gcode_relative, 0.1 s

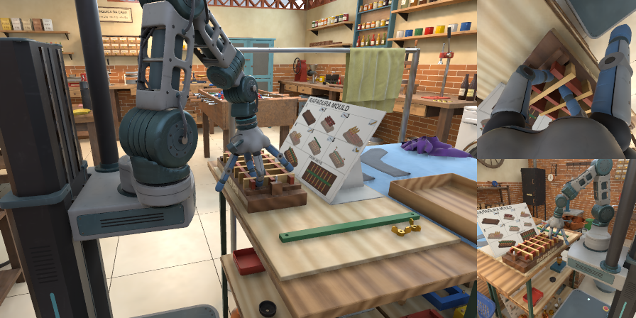R 358 26 865, 18 1 -98, -5 100 0, 20, tips 0 -19 157, 114 0 147, 0 19 157, -107 0 151. Base. Camera 123 -736 1187, 22 92 -31, 97 -23 -1

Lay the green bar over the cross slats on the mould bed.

G91 G1 X-0.1 Y0.0 Z1.9 A0.0 B0.0 C0.0 S20.8
M100 (index) 3.4 0.0 -3.8
M100 (ring) -4.6 0.0 -3.6
